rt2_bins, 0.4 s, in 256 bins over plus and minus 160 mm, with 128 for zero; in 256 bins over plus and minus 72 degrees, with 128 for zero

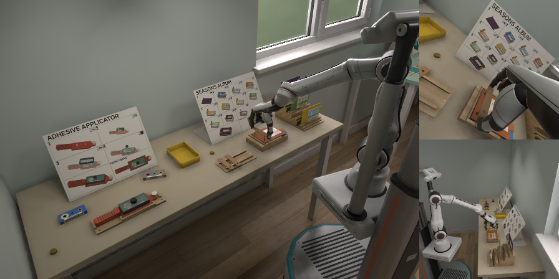R 503 292 83, 2 0 -100, 96 29 2, 69, tips 22 5 177, 21 128 178, 9 64 89, -14 60 80, -31 59 72. Base. Camera -716 944 924, 80 -25 -54, -32 -95 -4

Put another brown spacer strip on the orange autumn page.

0 127 131 124 128 127 128 154 128 128 128 128 128 128 128 128 128 128 128 128 128 128 128 128 128 128
